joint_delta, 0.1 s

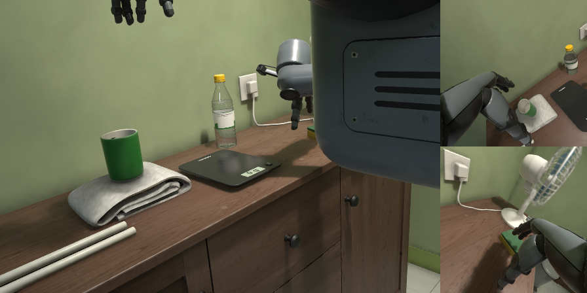R joints 19 54 -28 95 10 -94 111, 585 -474 89, 19 -12 -97, 13 -98 15, 96, tips 17 -9 123, 29 103 124, 6 103 125, -18 103 121. L joints 100 38 -64 76 -110 87 -122, 604 -52 384, 0 0 -100, -100 0 0, 96, tips 17 13 122, 29 -106 123, 6 -107 125, -18 -107 121. Torso joints 664. Camera -27 343 342, 73 -61 -30, -66 -74 -11

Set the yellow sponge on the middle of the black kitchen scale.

R510508535439542506521501t500500500i500500501m500500500r500500500
